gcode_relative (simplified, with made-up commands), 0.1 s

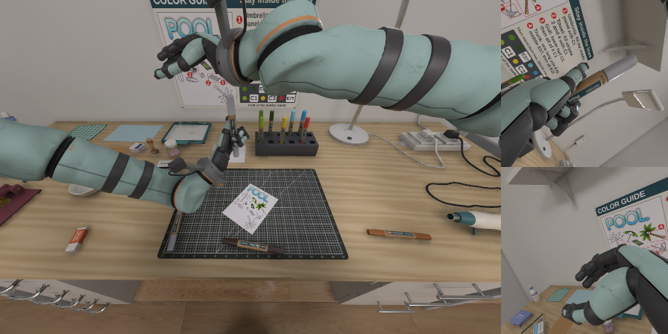R 581 138 363, -6 95 -32, 98 12 18, 32, tips 12 17 105, 20 61 105, 5 61 105. L 586 -9 237, -5 -89 45, -100 1 -10, 0, tips 55 -81 66, 19 -38 48, 5 -37 46. Base. Head 0 23. Camera 275 0 431, 72 0 -69, 0 -100 0

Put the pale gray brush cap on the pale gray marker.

T1 G91 G1 X2.2 Y-1.9 Z-3.2 A3.7 B2.8 C1.0 S32.2
